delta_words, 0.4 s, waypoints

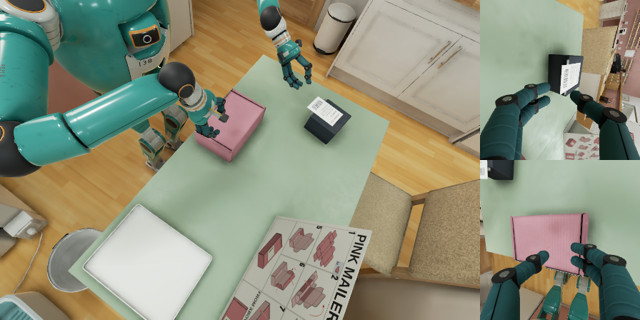R -9 568 391, 35 91 23, -44 37 -82, 33, tips 0 -26 145, 12 24 147, -12 24 147. L 292 597 611, 60 57 -56, 42 -82 -38, 30, tips 0 24 146, 12 -23 147, -12 -23 147. Base. Camera 717, 9 90 43, 99 -10 0

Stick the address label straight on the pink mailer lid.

R right 0 open 1t500500500i500500500m500500500 L right 32 down 32 near 30 tipaway 0 open 1t500500500i500500500m500499500 B500500500
